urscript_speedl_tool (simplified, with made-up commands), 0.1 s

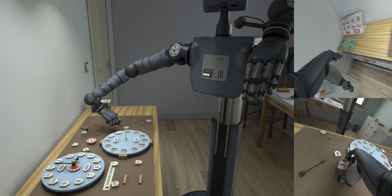R -219 554 1197, 10 96 27, 94 0 -34, 13, tips 17 27 107, 17 66 108, 6 45 63, -10 43 56, -22 41 51. L 273 151 514, 0 100 0, 66 0 75, 96, tips 15 12 123, 21 -106 124, 4 -106 125, -12 -107 122, -28 -104 102. Base. Camera 607, -1 30 95, 100 2 0

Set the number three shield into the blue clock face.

right: speedl(in_tool([-0.041, 0.068, -0.007, 0.35, 0.02, -1.21]), a=5)
right: rq_move(255)
right: set_thumb([0.000, 0.000, 0.000])
right: set_index([0.000, 0.000, 0.000])
right: set_middle([0.000, 0.000, 0.000])
right: set_ring([0.000, 0.000, 0.000])
right: set_little([0.000, 0.000, 0.000])
left: speedl(in_tool([0.000, 0.000, 0.000, 0.00, 0.00, 0.00]), a=5)
left: rq_move(0)
left: set_thumb([0.000, 0.000, 0.000])
left: set_index([0.000, 0.000, 0.000])
left: set_middle([0.000, 0.000, 0.000])
left: set_ring([0.000, 0.000, 0.000])
left: set_little([0.000, 0.000, 0.000])
set_base([0.000, 0.000, 0.00])
